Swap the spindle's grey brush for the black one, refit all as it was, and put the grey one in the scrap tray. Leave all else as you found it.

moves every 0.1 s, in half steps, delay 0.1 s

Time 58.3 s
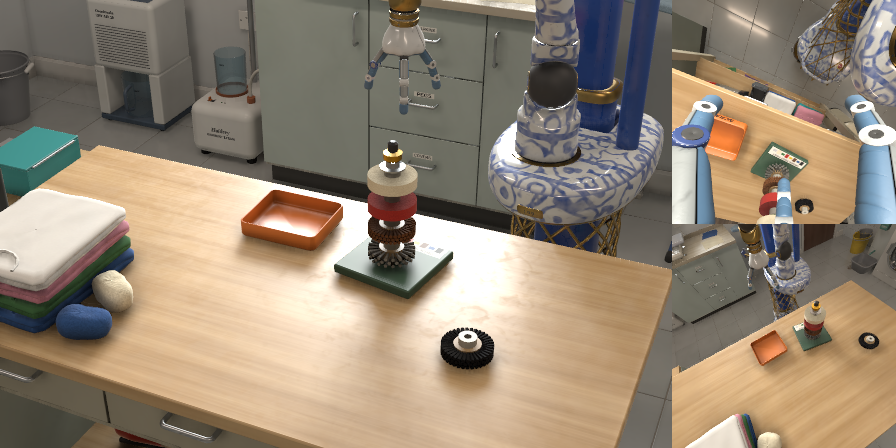C530 R530711745500600499585500447142t500418647i571541647m429541647e606637774

hold
R500494500
R500482500e500482500
R500464500e500464500
R500452500e500456500
R500448500e500458503
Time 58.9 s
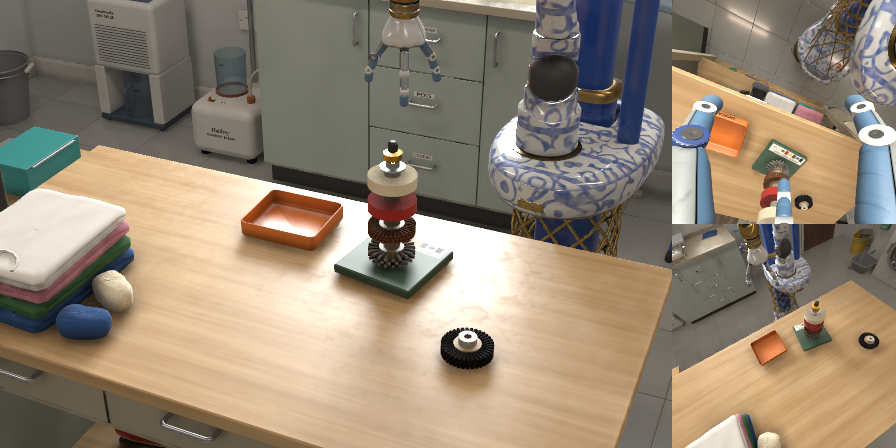C530 R530706745500600500585500447142t500418647i571541647m429541647e606634774

R500454500e500458500
R500460500e500458500
R500462500e500458500
R500468500e500458497
R500482500e499472496
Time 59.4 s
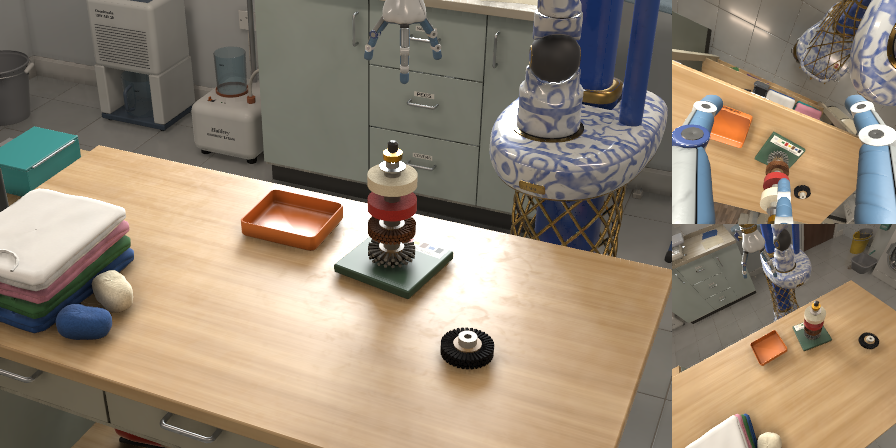C530 R530693745500600499585500447142t500418647i571541647m429541647e606622775

hold
hold
hold
hold
hold
B504498502
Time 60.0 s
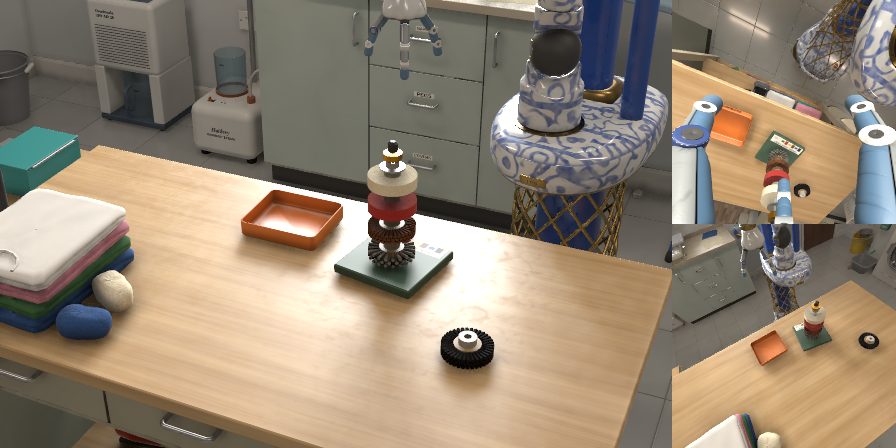C530 R530692745500600499585500447142t500418647i571541647m429541647e606619774

B512495506
B522491511
B530487516
B537484519
B540483521
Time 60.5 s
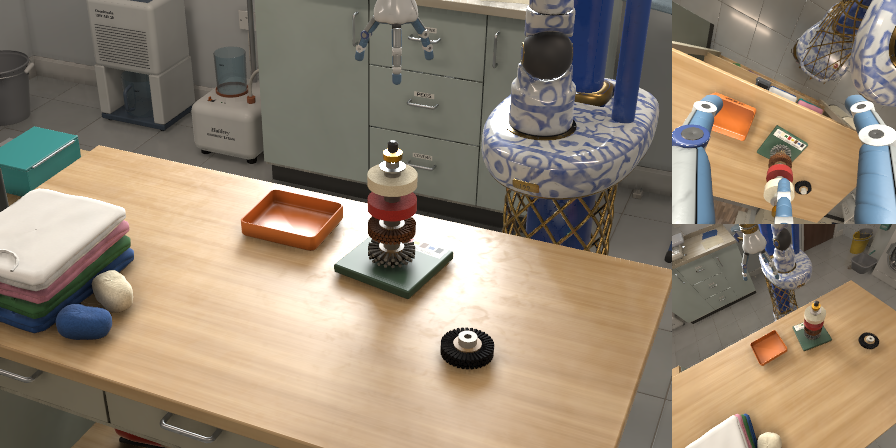C530 R526692739500600499586500449142t500418647i571541647m429541647e599619768

B540483521
R500500500 B538483520
B533485518
B527489514
B518493509
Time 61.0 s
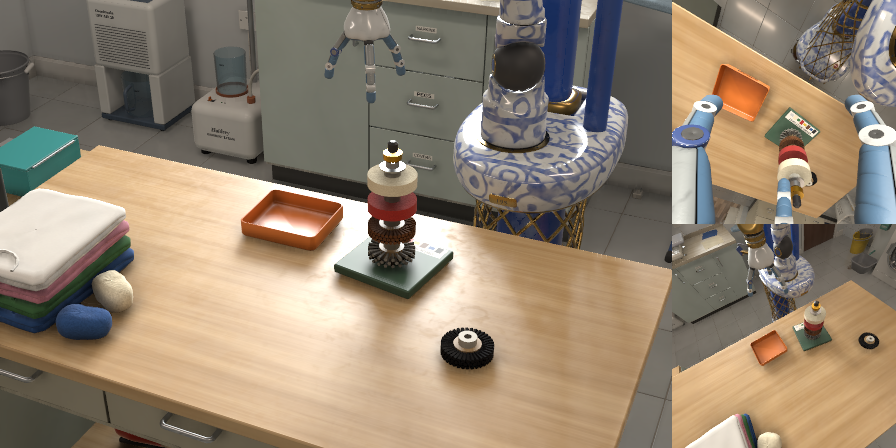C530 R510692717500600500590500456142t500418647i571541647m429541647e582619753

B508497504
hold
hold
hold
hold
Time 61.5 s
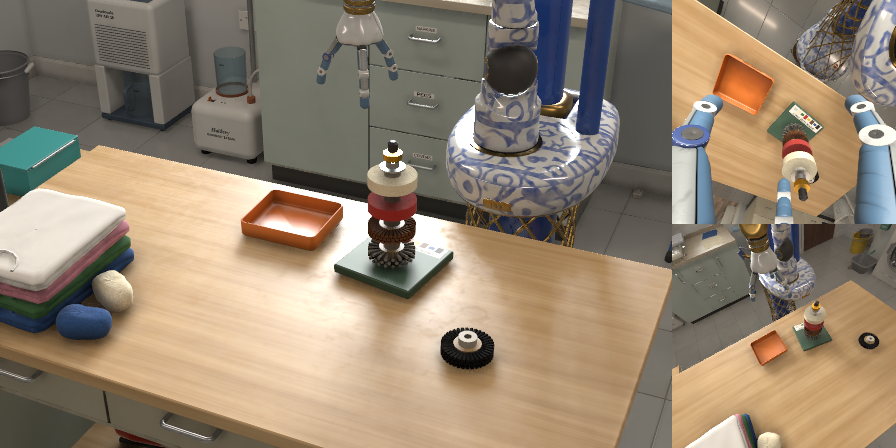C530 R507692712500600499591500458142t500418647i571541647m429541647e579619750

R506500486500520500500t500505500i496498500m504498500
R512498469500542500500t500510500i491495500m509495500
R520498445500566500500t500511500i490494500m510494500
R524498430500584500500t500509500i491495500m509495500
R529496417500594500500t500507500i491495500m509495500
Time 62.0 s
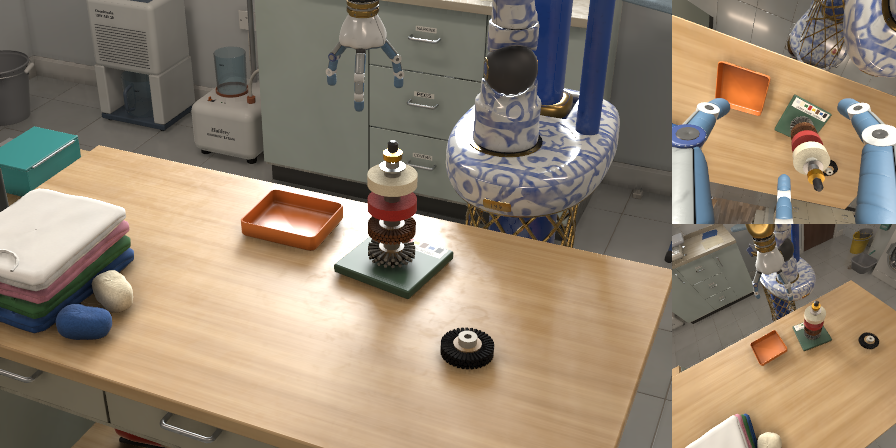C530 R509692705500600500575500433128t500428647i562536647m438536647e579619746

R530496413500596500500t500505500i491495500m509495500
R532498412500596500500t500505500i491495500m509495500e521514427
R531498414500594500500t500506500i491495500m509495500e526520423
R530496419500594500500t500508500i491494500m509495500e524522427
R526498428499592501500t500508500i491494500m509494500e523524434
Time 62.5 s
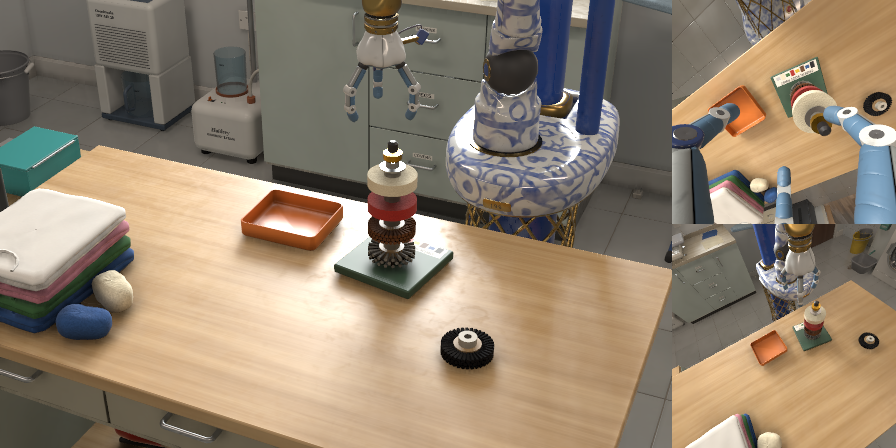C530 R517691682500600501495501400101t500438647i549528647m451528647e584622729

R518498447499576501500t500508500i490494500m510494500
R512498463499554499500t500508500i490494500m510494500
R506498483499528499500t500508500i489494500m511494500
Rt500509500i489494500m511494500
Rt500512499i489494499m511494499
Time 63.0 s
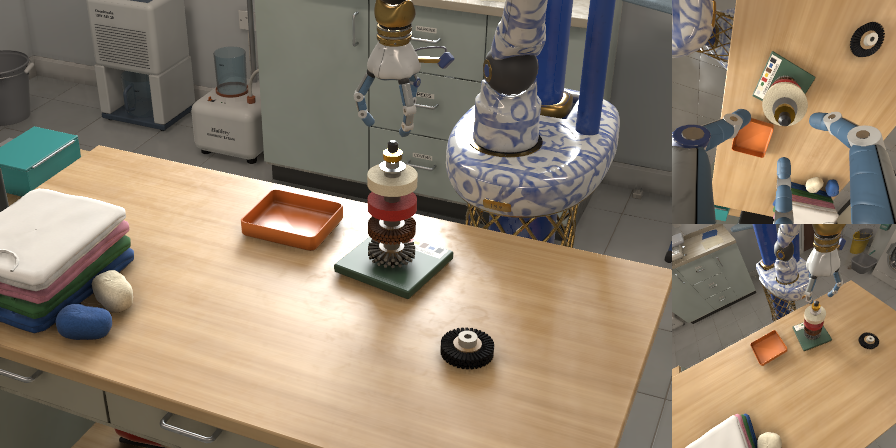C530 R522690668500600501440501420070t500451647i534520647m466520647e587627716

R499500501500500500500t500512499i495497499m505497499
Rt500512500i495497500m505497500
Rt500512500m503498500
Rt500505498i492495497m508495497
Rt500519492i473485486m527485486
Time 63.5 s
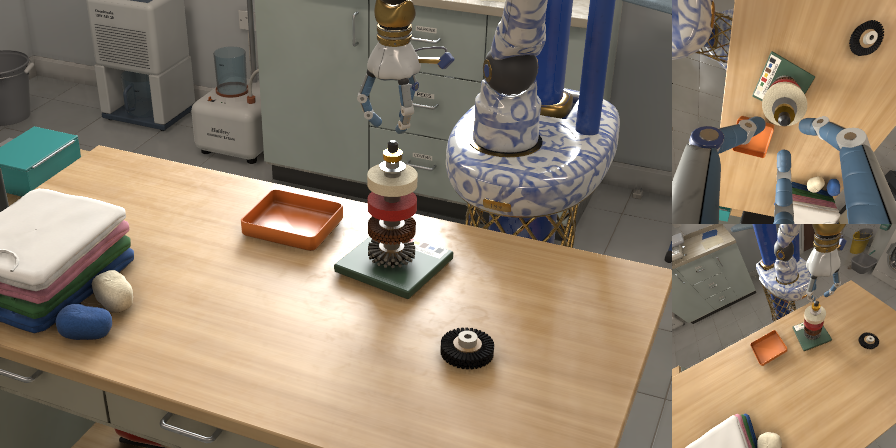C530 R522690669500600501440501420041t500469647i524514647m476514647e587627716

R500502500t500501500i499499500m501500500
R500510500t500511497i489494495m511494495
R499520499t500494504i514508506m486508506
R496532498t500495503
R497540500
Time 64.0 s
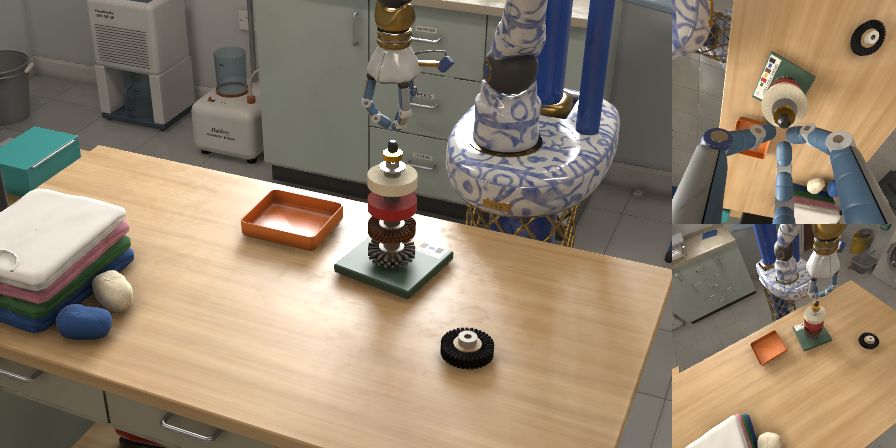C530 R522693668500600501440501420013t500481643i511506642m489507642e587627716

R499538501
R500528500t500502500i499500501m500499501
R500518500t500505500i497498500m503498500
R500510500t500505500i496498500m504498500
Rt500505500i496497500m504498500
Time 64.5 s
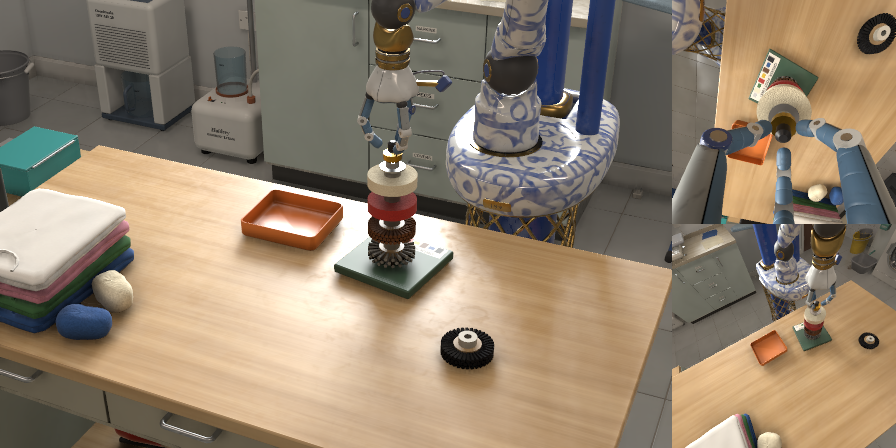C530 R521701668500600501440501420031t500477646i520512647m479512646e587628714

Rt500505500i496498500m504498500
Rt500505500i496498500m504498500
Rt500505500i496498500m504498500
Rt500499500i496497500m504498500
Ri498499500m504497500
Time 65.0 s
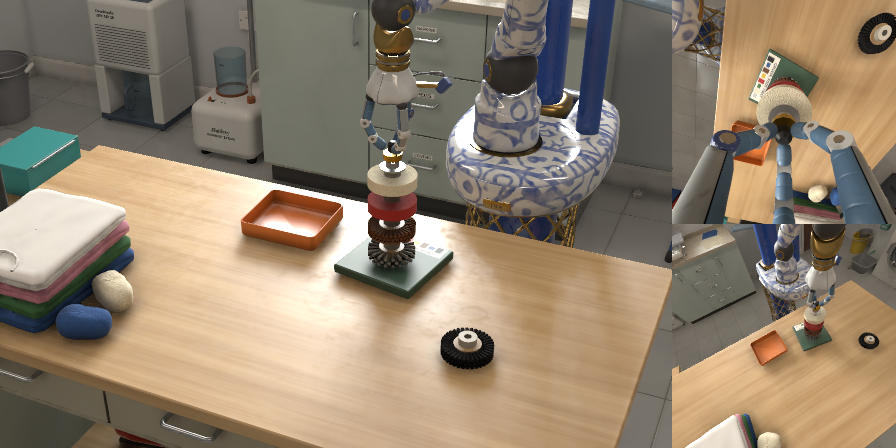C530 R521702668500600501440501420019t500483647i515509647m485509646e587628714

Ri500500499m504497500
Rt500505498i494497497m504497498
Rt500516493i482490489m516491489
Rt500521489i474485483m523487483
Ri476486484
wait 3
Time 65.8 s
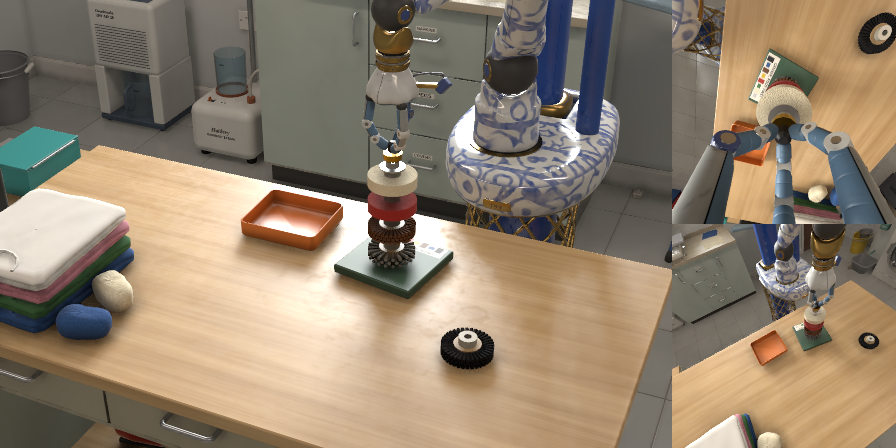C530 R521702668500600501440501420013t500484646i512508646m489506646e587628714

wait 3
R501492499
R501488499
R500484500t500520489i475485482m523487483
R500480500t500523487i472484479m526486480
Rt500521488i474484481m525487482
Rt500519490i477486484m522489485
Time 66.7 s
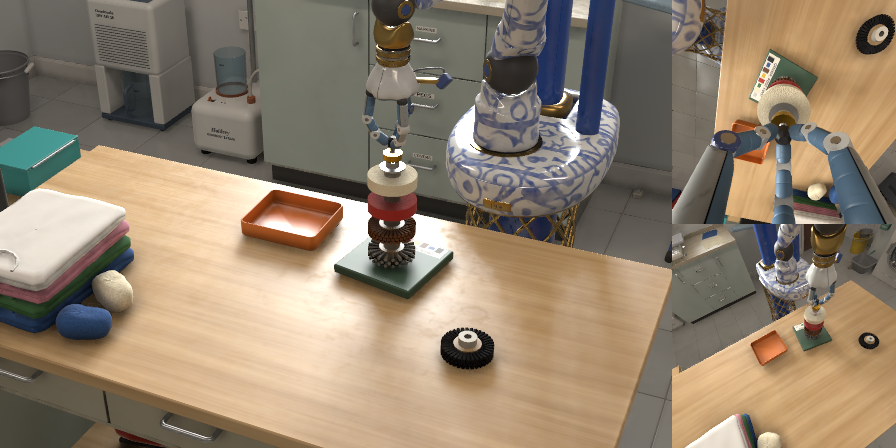C530 R521699668500600501440501420013t500484646i512508646m489506646e587628715

Ri477485484
hold
hold
hold
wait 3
R500486500t500515492i481488487m517492489
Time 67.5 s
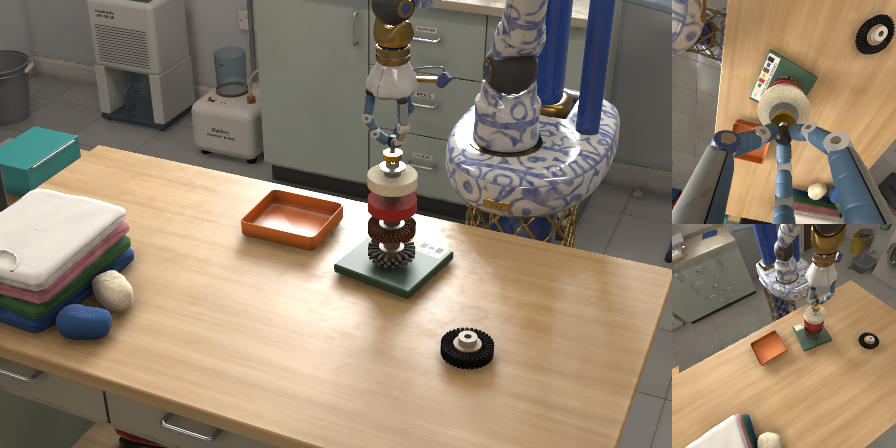C530 R521699668500600501440501420013t500484646i512508646m489506646e587628715

R503472497t500512494i484489490m514494492
R515466478t500511495i486491492m512495494e507504493
R529468455t500509496i488492493m510496495e512512480
R544486433500500500500e515518469
R551506423e516522462
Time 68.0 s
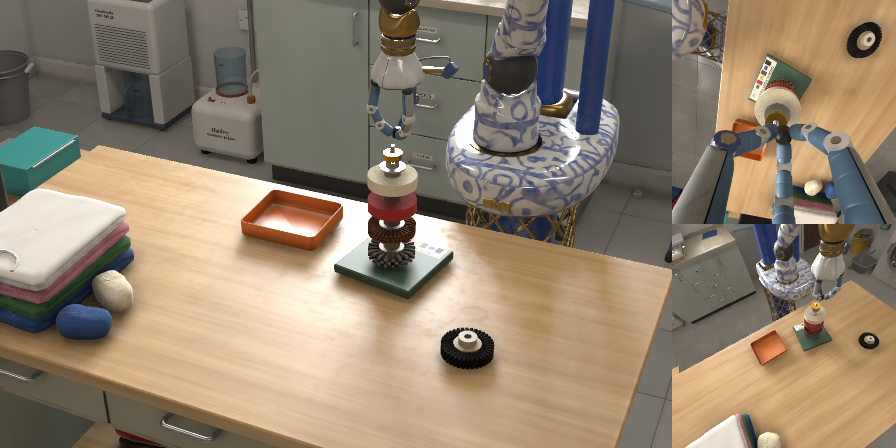C530 R524693663500600501440501420014t500484646i512508646m488507646e588629713

R548536426t500510495i487491492m511495494e518526461
R539562437e518528461
R529580455e518526466
R523592467t500509496i488492493m510496495e515526469
R519596474e512528469
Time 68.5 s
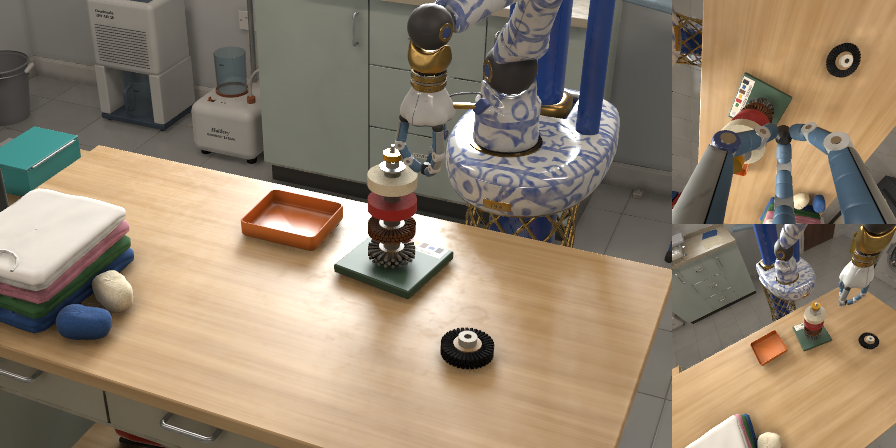C530 R536704646500600501440501420014t500484646i512508646m488507646e593636702

R519596474e512530466
R518594472e511534465
R518594472
R519596474
R519596474
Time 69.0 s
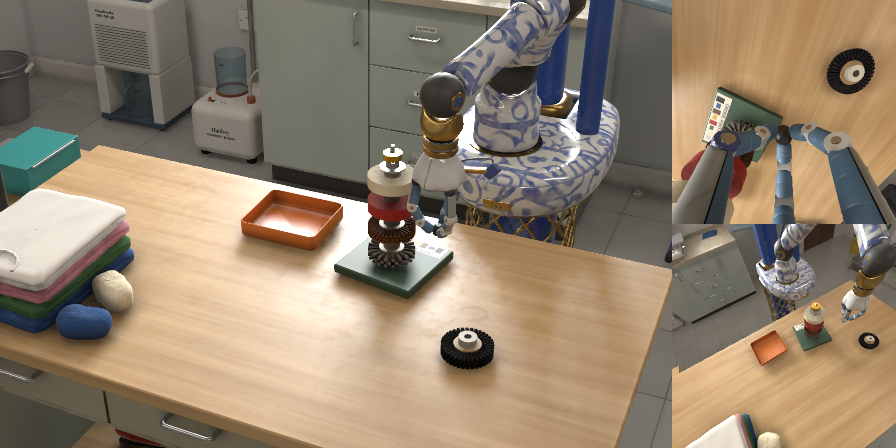C530 R541731638500600501440501420014t500484646i512508646m488507646e595645693

R519596474
R516594476e506550463
R510588485
R504580493t500506497i491494495m507497497
R501560499t500502499i497498498m502499499
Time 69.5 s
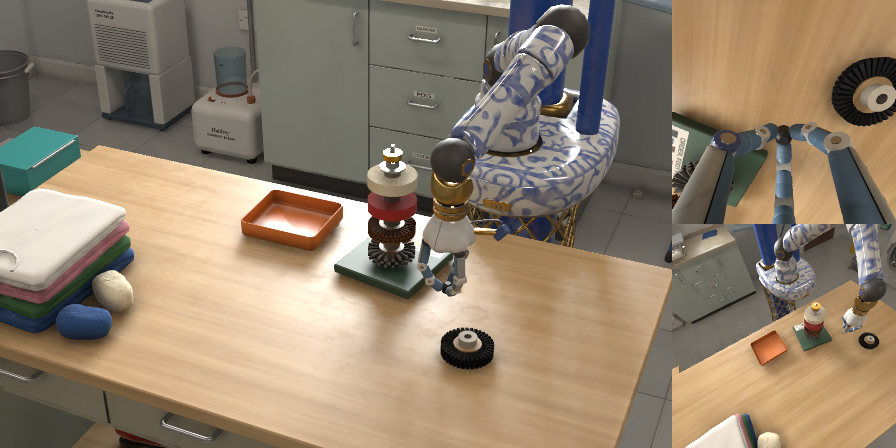C530 R545757631500600501440501420014t500484646i512508646m488507646e596658683

R500538500t500499500i501500500m499500500
R500518500t500499500i501501500m499501500
Rt500498500i501501500m499501500
Rt500498500i502501500m498501500
Rt500495500i505503500m494503500
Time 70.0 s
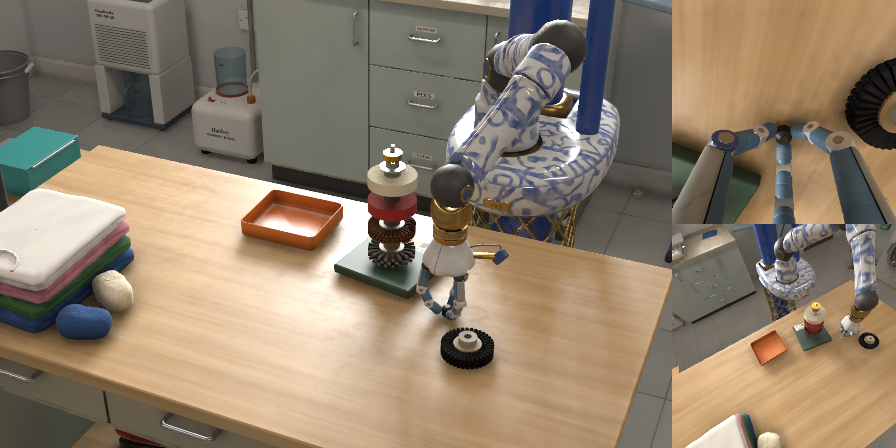C530 R545767631500600501440501420018t500482647i514509647m487508647e595663680

Rt500493500i507504500m492505500
Ri506503500m493504500
hold
hold
R500478500i501500500
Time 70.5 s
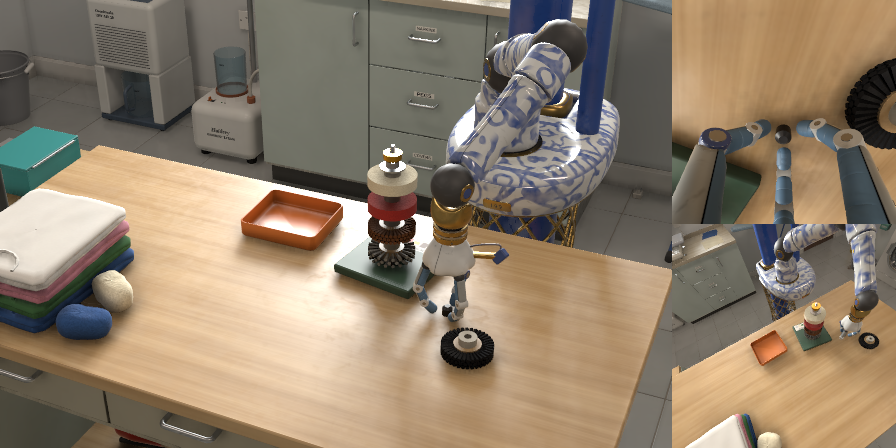C530 R545766631500600500440501420035t500474647i521513647m478512646e595663680

R500452500
R500426500e509468521
R500406500500504500500t500497500i503501500m497501500e512462527
R500394500500520500500t500493500i506503500m494504500e511462529
R499388501500542500500i506503500
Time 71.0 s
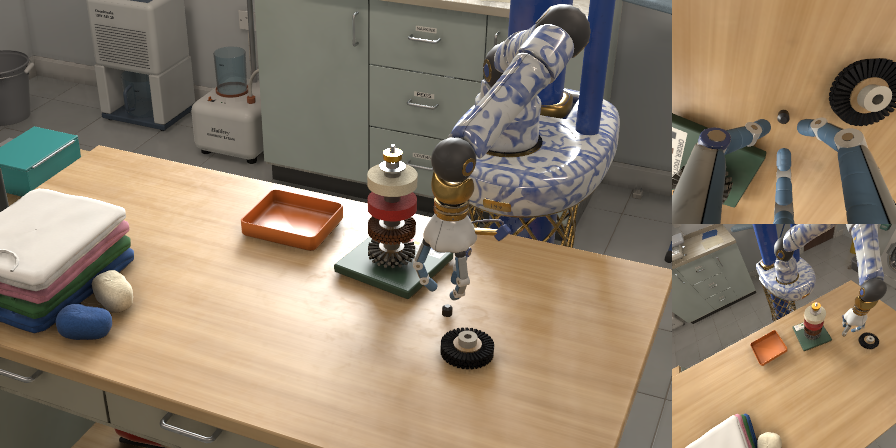C530 R545751631500600500439500421037t500473647i523513647m477513646e597656685

R499386499501568501500
R499388499501588501500m498501500
R500388500500598500500e510488510
R500388500500600500500e506492506
R499388501501598499500e498494504
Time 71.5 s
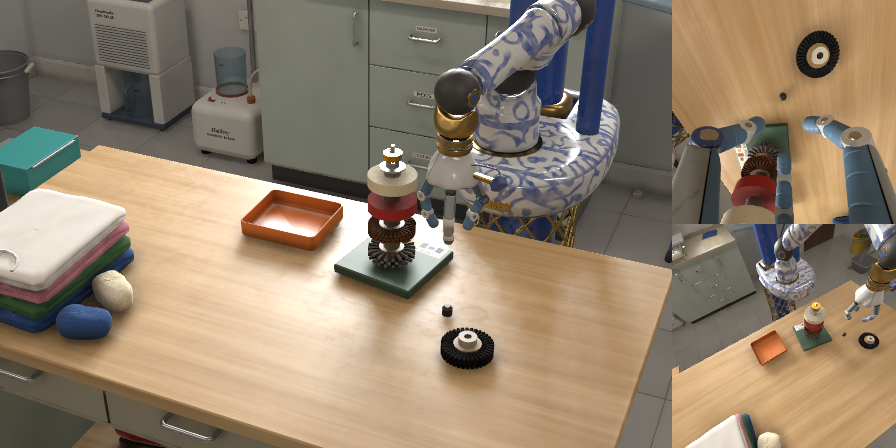C530 R545721631500600500403500474050t500467647i528516647m472517647e600648691

R493392510501598499500e490494504
R478404529500598500500e490488510
R465420553500598500500e491484514
R450448575500598500500e497484517
R442476586500598500500e501488513
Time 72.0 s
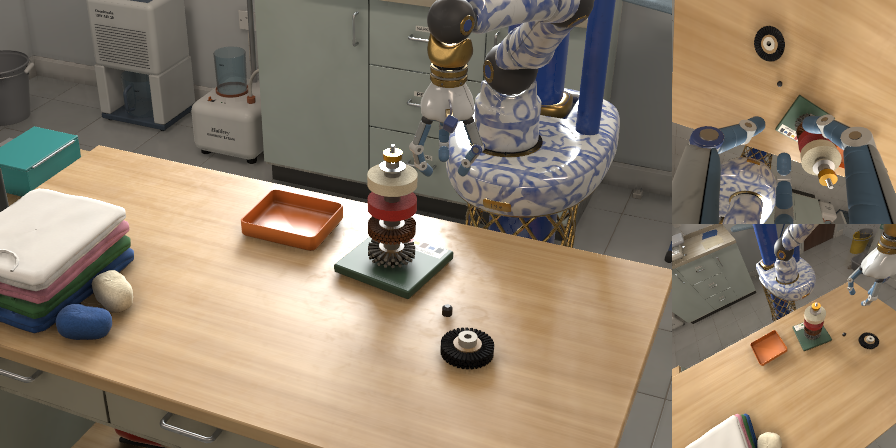C530 R542695635500600500415500553050t500467647i529516647m471517647e599645693

R439490592500598500500e501492507
R439500595503598500500e499500499
R443512588503596500500e496510487
R450524575501594501500e495518480
R466534549501578501500e499526476
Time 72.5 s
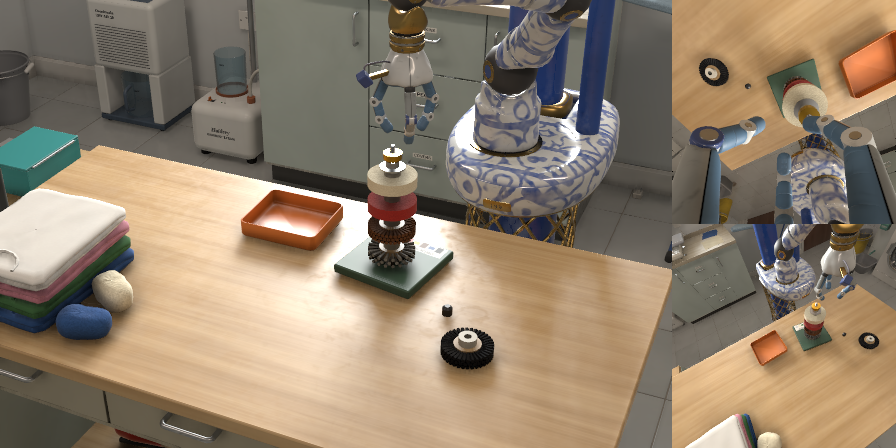C530 R527691660501600499492501600050t500467647i529516647m471517647e598643695

R484538521501556501500
R496524504503528500500
hold
hold
R503516503500500500500
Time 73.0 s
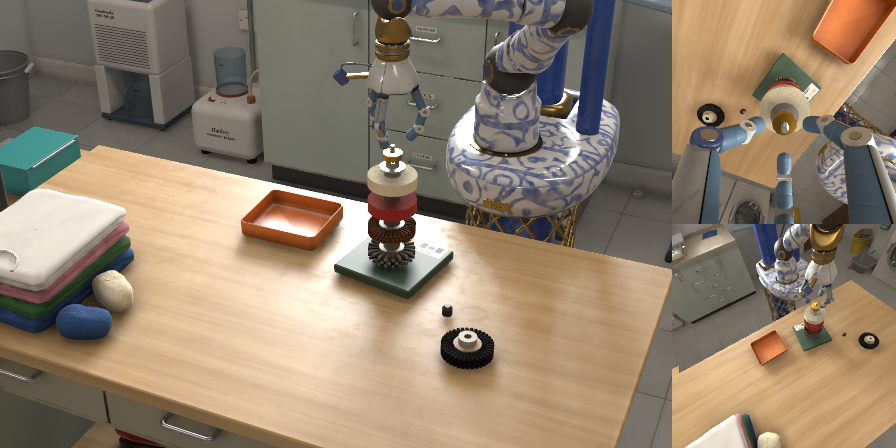C530 R521698668500600500543500590050t500467647i529516647m471517647e598648691

R504532504
R503538503
R499534501t500503500i497499500m502499500
R499524501t500508500i492496500m507496500
R500512500t500512500i489494500m510494500
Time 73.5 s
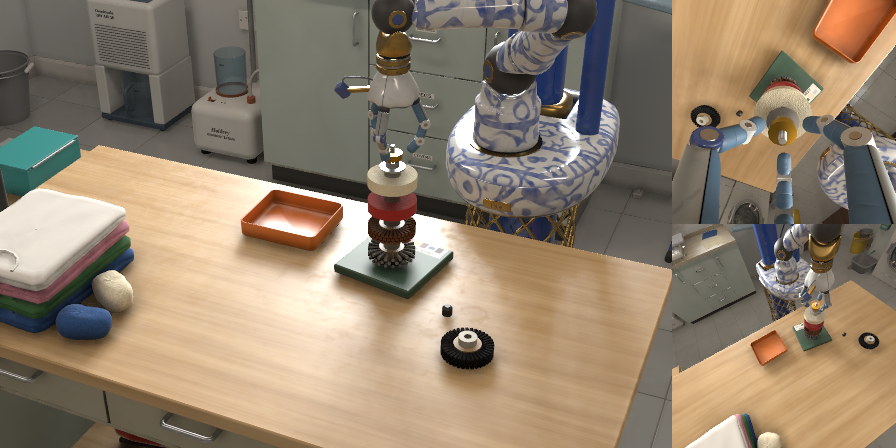C530 R522705669501600500543500590049t500468647i528516647m472516647e600650689

Rt500512500i489494500m510494500
Rt500502499i497498499m502499499
R500500503t500509495i489493493m512493493
Rt500518490i479487486m522487486
Rt500523488i475486483m526485483
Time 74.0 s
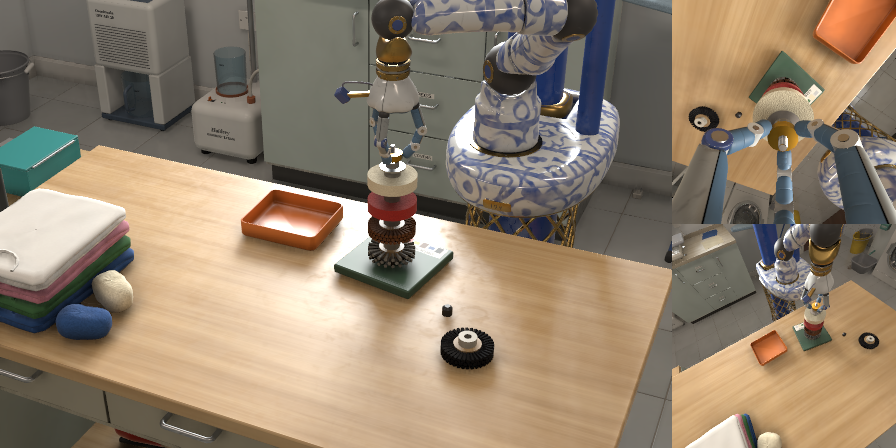C530 R522707669501600500543500590031t500476647i519511646m479512646e600650689

Rt500519491i479488487m522487487
R499498501500496500500t500521489i477486484m524486485
R499496501500474500500
R500496503500448500500m525486485
R500496503500420500500t500515493i484489490m519491490e497474523
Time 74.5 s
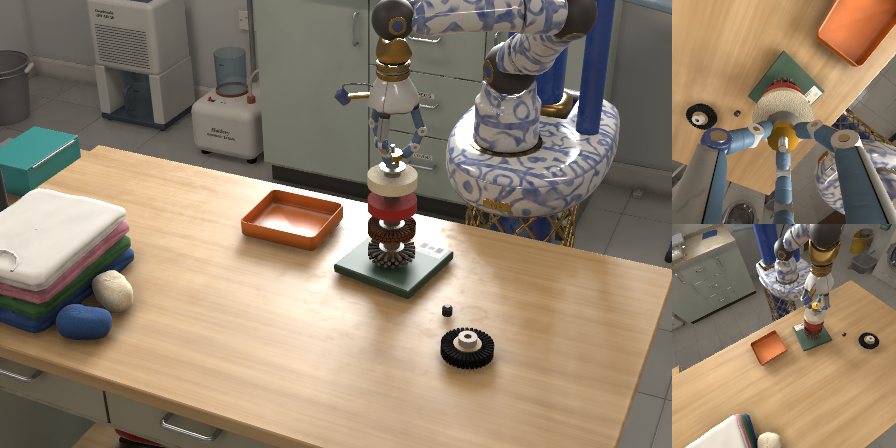C530 R522707669500600500540500592028t500477646i517511645m480511645e600649690

R501496501500400500500i485489491
R501496501500392500500t500518492i482488489m522490488
R501498501500388500500t500520490i479486486m524488486
R501498501500388500500t500521489i477486485m525487485e484464538
R501498501500388500500
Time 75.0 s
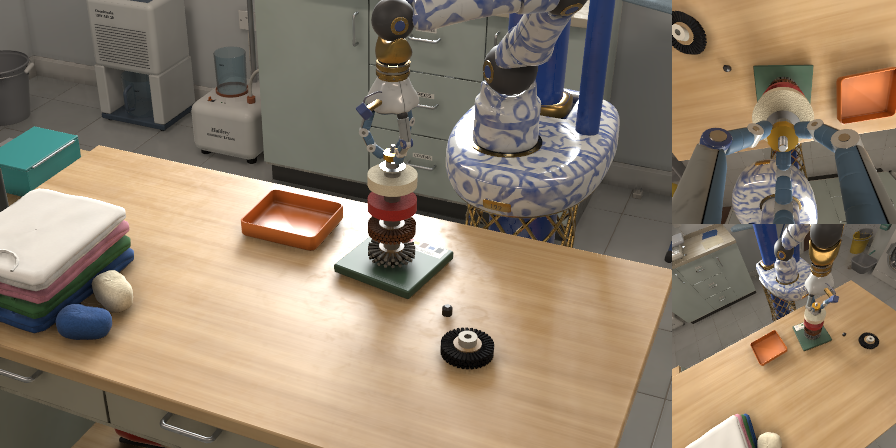C530 R521707669500600500450500586029t500477646i518510645m480511645e597640698

R501496501500388500500
R500496503500386497500e477468536
R500498503501388499500
R500498503500388500500
R501498504499388499500
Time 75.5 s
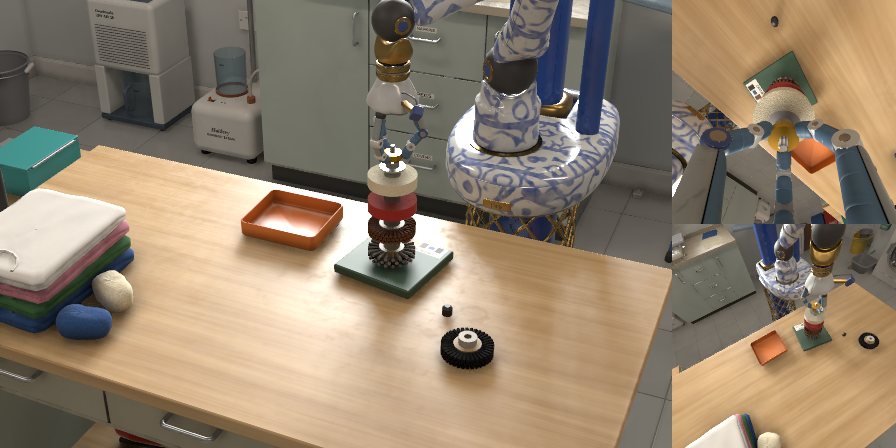C530 R521707669500600501400500499028t500477645i518511645m481511645e592632708

R500498503500390497500e478484529
R500498503501390499500i476484484
R501498501500388500500
R500498503500388500500
R500498503501390499500e484492518
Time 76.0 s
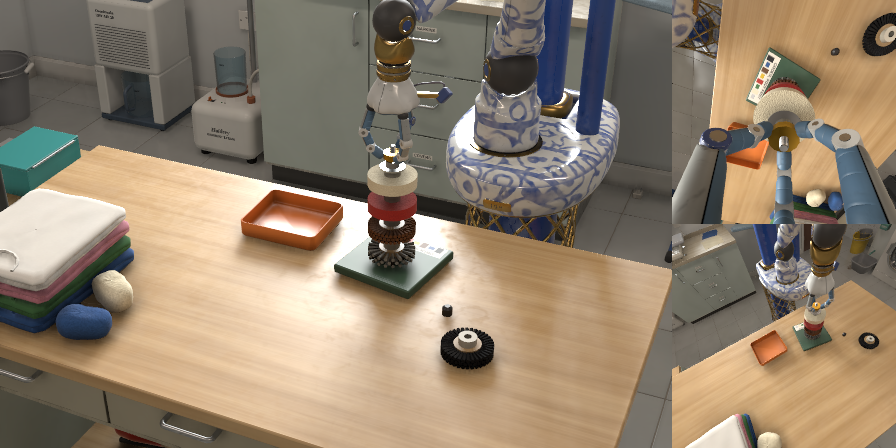C530 R522707668500600500450500413028t500478645i519511645m481511645e585627717

R500498503501390499500
R500498503501390499500
R500498503500390500500
R500498503500388500500
R500498503501388499500e491498508
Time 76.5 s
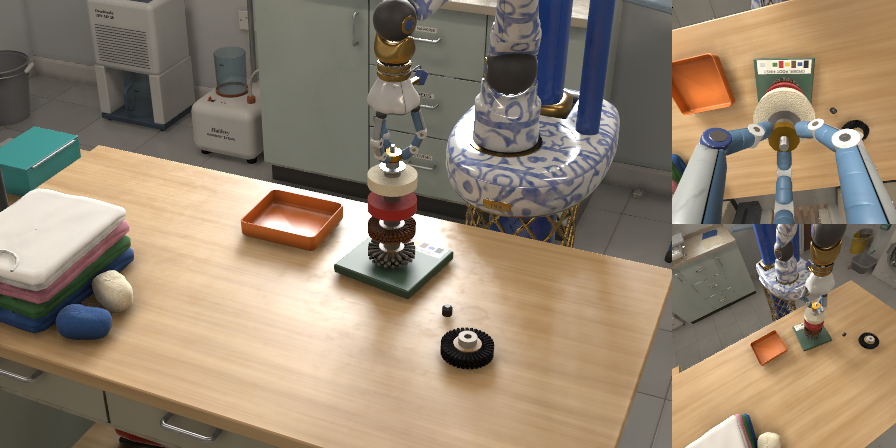C530 R522707669500600500540500409028t500478645i519511645m481511645e581625722

R500498503501390499500
R500498503500390500500
R500498503500390500500
R500498503500390500500
R500498503500394500500t500515494i482488490m519490490
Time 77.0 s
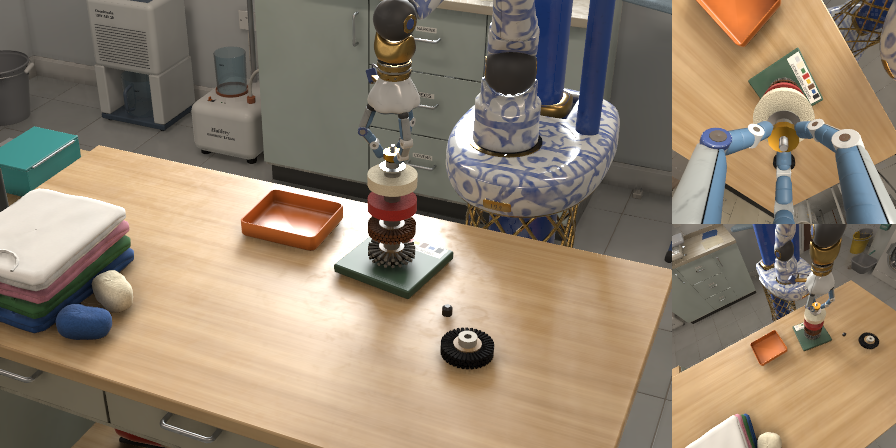C530 R522706669500600500600500499028t500478645i518511645m480511645e578624725

R500498503500422500500t500505498i493496497m507496497
R500498503500454500500t500499500i501500500m500501500
R499498501500468500500i501501500m499501500
R500500500500472500500t500499500i502501500e481498512
R500500500500482500500m500501500
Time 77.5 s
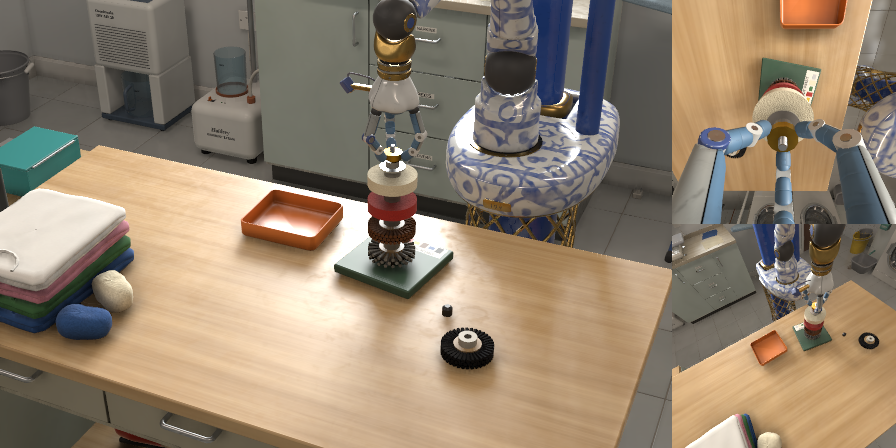C530 R522706669500600499582501557032t500475646i519512645m478511646e576623727

Ri501500500
hold
hold
R499500501500526500500
R500500500500554500500
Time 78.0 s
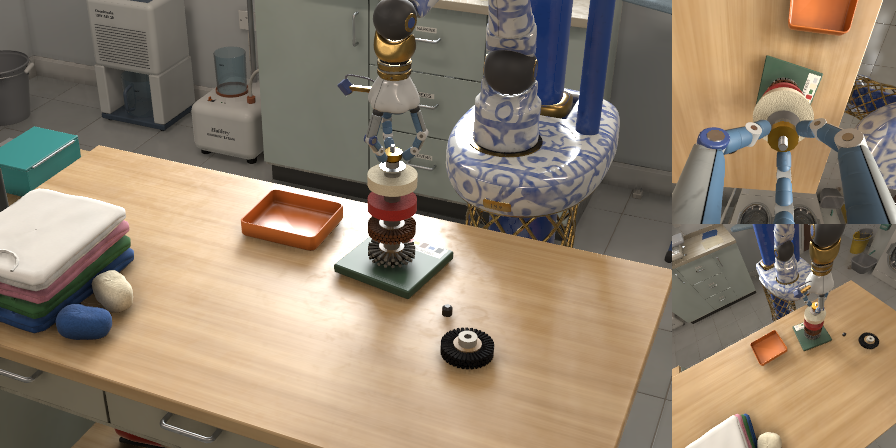C530 R522706669500600499575501566034t500475646i521512645m478513646e574623728

R500500500500580500500
R500498500500600500500t500500499
R500498500500610500500
R500500500501612501500
R500500500501610501500
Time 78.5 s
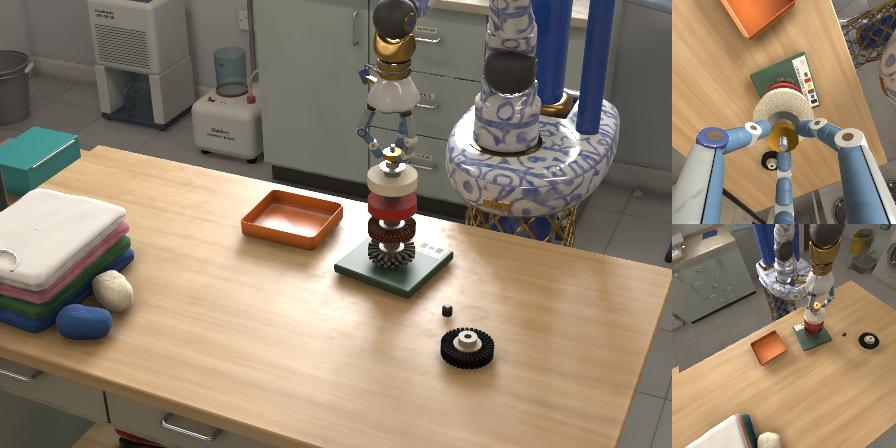C530 R522706669500600499600500495035t500475645i521512645m478513646e575623728

R500500500500610500500t500501500m500499499
R500500500500612500500t500500501i502501500m499500500
R500500500500612500500
R500500500500610500500
R499500501500610500500t500499500i502501500
